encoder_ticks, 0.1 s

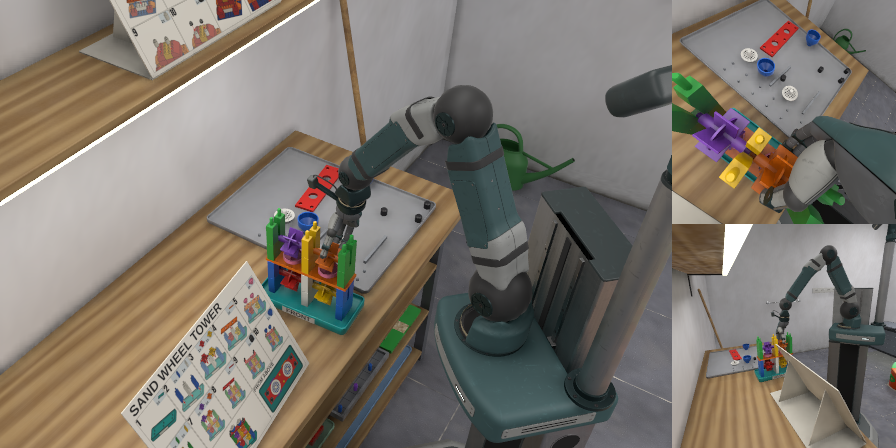R joints 61 20 124 30 74, 296 -354 191, 47 34 -81, -53 -62 -57, 41, tips 15 11 124, 21 71 125, 4 63 125. Torso joints 674. Base. Camera 594 813 1332, -19 -73 -66, -97 23 3
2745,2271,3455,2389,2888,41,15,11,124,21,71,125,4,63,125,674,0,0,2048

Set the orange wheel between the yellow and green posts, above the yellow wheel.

2744,2271,3455,2389,2889,39,14,10,124,21,71,125,4,63,125,674,0,0,2048
